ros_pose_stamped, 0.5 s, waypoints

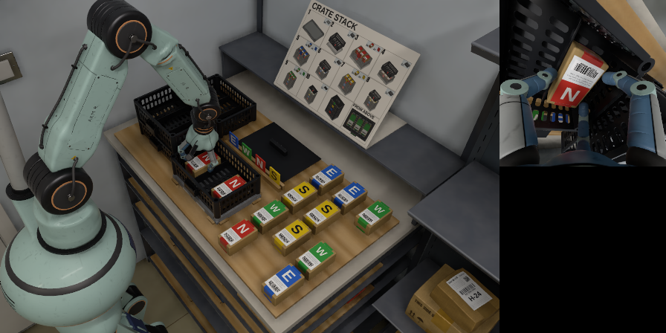R 405 74 86, 0 24 -97, -3 97 24, 72, tips 0 -51 147, 34 22 146, -33 21 146. Base. Camera -105 -831 1091, 43 55 -71, 79 -62 0
pose: {position: {x: 0.4053, y: 0.0740, z: 0.0858}, orientation: {x: -0.015, y: 0.993, z: 0.120, w: 0.004}}
gripper: {position: 0.0716}
thumb: {thumb_x: 0.0000, thumb_y: -0.0509, thumb_z: 0.1469}
index: {index_x: 0.0345, index_y: 0.0220, index_z: 0.1461}
middle: {middle_x: -0.0335, middle_y: 0.0212, middle_z: 0.1460}
base: {forward: 0.0000, left: 0.0000, turn_left: 0.000}

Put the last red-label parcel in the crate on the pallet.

pose: {position: {x: 0.4052, y: 0.0748, z: 0.0921}, orientation: {x: -0.009, y: 0.987, z: 0.163, w: 0.000}}
gripper: {position: 0.0780}
thumb: {thumb_x: 0.0000, thumb_y: -0.0474, thumb_z: 0.1469}
index: {index_x: 0.0404, index_y: 0.0234, index_z: 0.1461}
middle: {middle_x: -0.0404, middle_y: 0.0241, middle_z: 0.1460}
base: {forward: -0.0002, left: -0.0001, turn_left: 0.000}
